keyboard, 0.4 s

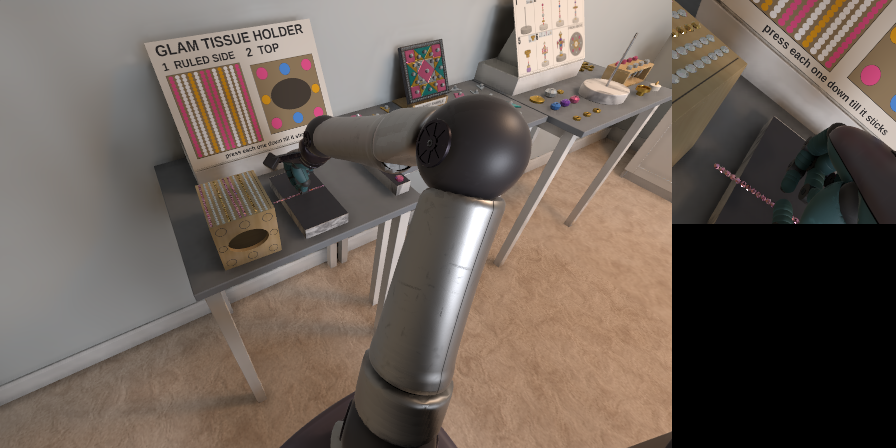R -96 523 645, -2 100 4, -52 -4 85, 0, tips 18 36 106, 18 58 108, 6 43 74, -9 40 66, -22 39 60. Base. Camera 579, 0 71 71, 100 0 0

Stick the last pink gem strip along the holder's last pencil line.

> d2 f10 w4 e3
